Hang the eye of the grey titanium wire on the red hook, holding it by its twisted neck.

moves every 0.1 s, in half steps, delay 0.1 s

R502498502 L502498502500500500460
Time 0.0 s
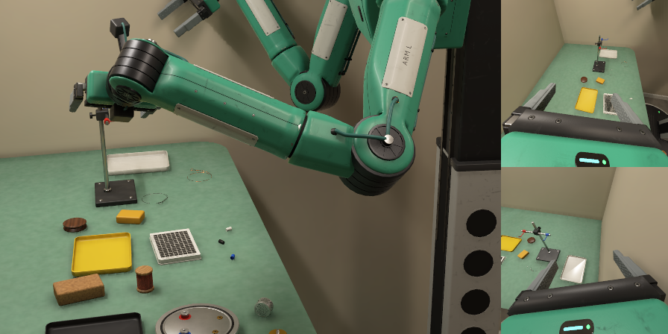C520 R446599773421555475458481589110e538634744 L438597592462550578593521531110e546603545

L503502510502498494460
L503510524505498484460
L504520542510496471460
L503530556514492459460
L506538570515490449473
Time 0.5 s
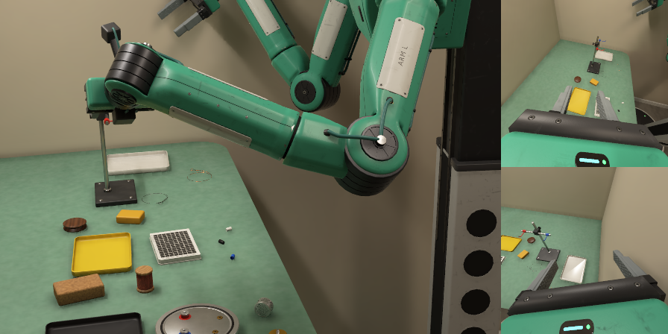C520 R446599773421556475458481589110e538634744 L438600598468551580594505534038e544604546

L506542580517488441500
L507544586515486437500
L505546588513484435500e462522544
L505548588511480435500
L505548588509478435500
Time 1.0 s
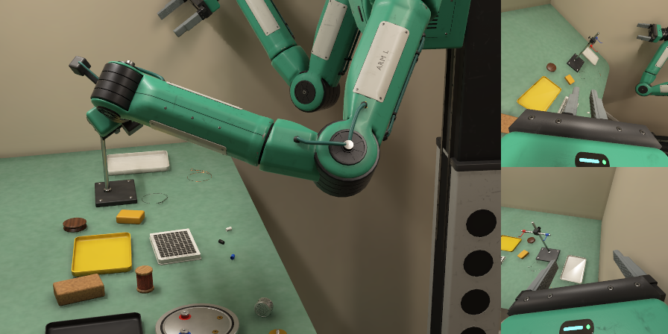C520 R446599773421556475458481589110e537634744 L439613620488552584575449542021e535608554

L507548586505478438500
L507552586501476436500
L506554584497474438500
L506556582493472438500e477520551
L508558580491468438500
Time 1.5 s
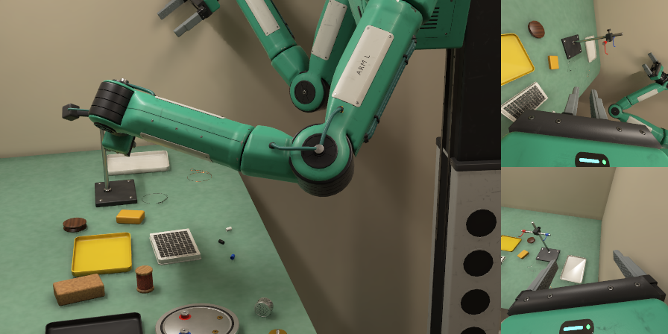C520 R446599773421556475458481589110e537634744 L440627643500554584523418553021e528613566

L510562576487466441500
L514566569483466445500
L516570565479466445500
L517572561477464447500
L519574555475462449500e489516551
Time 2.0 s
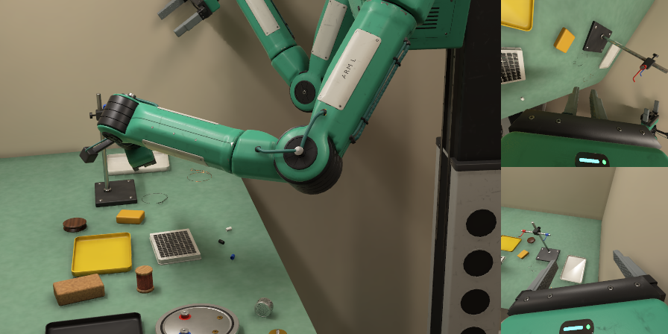C520 R446599774421556475458481589110e537634744 L443645663507564576462431562021e523617578

L523580551471462449500e491516555
L523580551469462452500
L515570551468462458500
L511562555466462460500
L503544556468466466500
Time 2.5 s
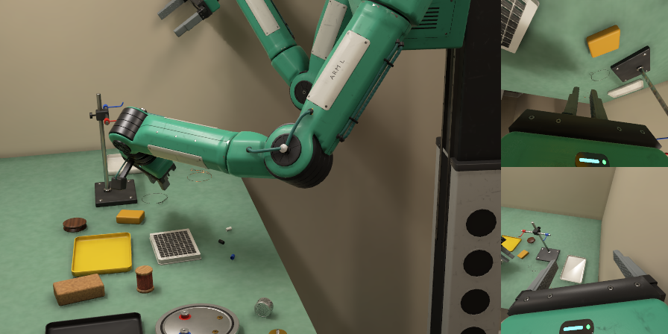C520 R446599774421556475458481589110e537634744 L447666677515578561419474553021e520621593

L495524554473472475500
L490508545479480483500
L492498530487488491500
L497496516494494496500
L500496506
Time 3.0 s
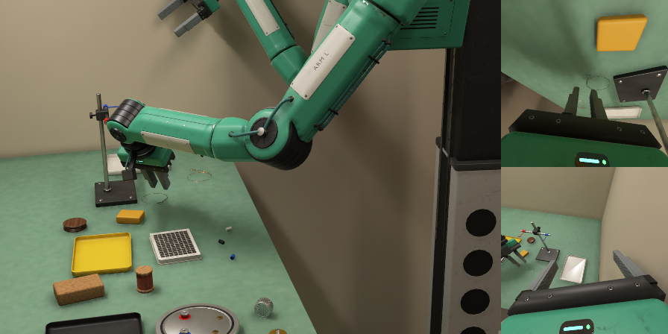C520 R446599774421556475458481589110e537634744 L445671689519586548407499538021e512618608

L502496502500500500500
hold
hold
L502498500500500500500
hold
L502504502
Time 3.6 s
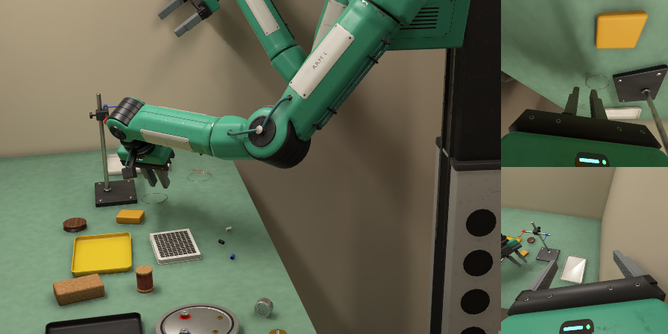C520 R446599774421556475458481589110e537634744 L445671690519586548407500538021e511617609

L505512510500498500500
L507524518
L509534524500496500500
L509536524
L509530520500498500500
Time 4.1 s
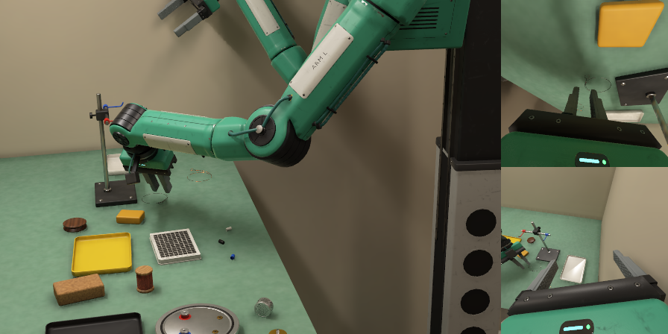C520 R446599774421556475458481589110e537634744 L446676693519586548407500536021e511618613

L507522512500498500500
L505514510
L502506504
hold
L502498498
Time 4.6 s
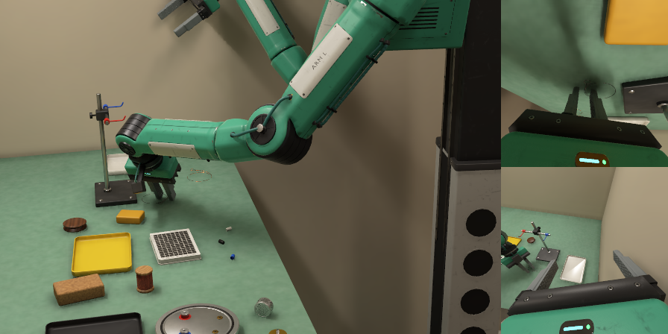C520 R446599774421556475458481589110e537634744 L447682697518586548406500535021e512619617

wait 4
L504498498
L504496498
hold
hold
L502498498500498500496
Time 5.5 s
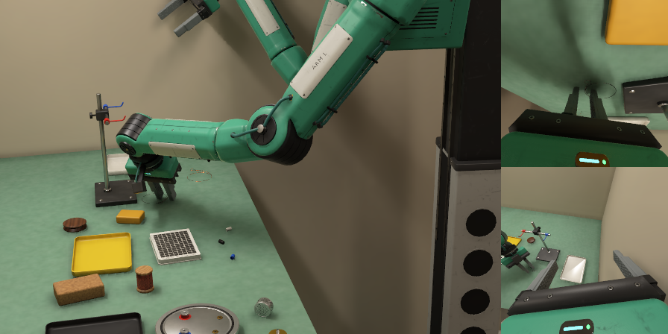C520 R446599774421556475458481589110e537634744 L447682697518586548406500535021e512619616

hold
L502498498500500500496
hold
L502498500500500502497
hold
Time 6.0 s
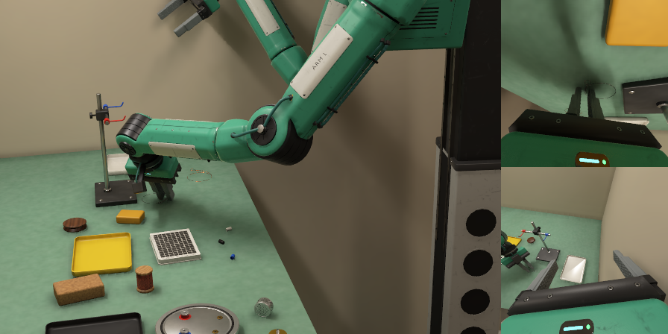C520 R446599774421556475458481589110e537634744 L447682697518586548406500534010e512619616

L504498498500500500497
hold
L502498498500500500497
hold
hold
